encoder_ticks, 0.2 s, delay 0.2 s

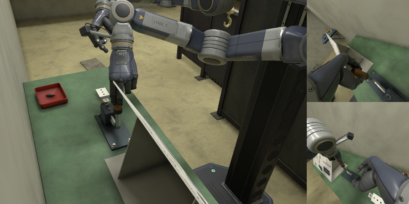R joints 81 80 -80 91 125 -66 1, 459 -259 236, -21 68 -70, 96 29 0, 13, tips 15 27 124, 15 67 125, 6 43 74, -10 40 66, -21 39 60. L joints -64 73 50 50 -89 -105 84, 508 -66 165, 1 0 -100, -37 -93 -1, 16, tips 17 -31 124, 24 -62 126, 7 -61 125, -10 -43 56, -22 -42 51. Torso joints 573. Base. Camera 720 545 607, -39 -72 -58, -89 45 4
2968,2955,1136,3084,3475,1297,2061,13,15,27,124,15,67,125,6,43,74,-10,40,66,-21,39,60,1315,2879,2618,2621,1036,849,3003,16,17,-31,124,24,-62,126,7,-61,125,-10,-43,56,-22,-42,51,573,0,0,2048

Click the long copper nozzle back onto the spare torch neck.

2968,2956,1138,3084,3476,1296,2063,12,15,27,124,15,67,125,6,43,74,-10,40,66,-21,39,60,1315,2884,2624,2618,1034,847,2999,1,19,-60,112,21,-45,119,5,-46,118,-10,-44,56,-22,-42,51,572,0,0,2048
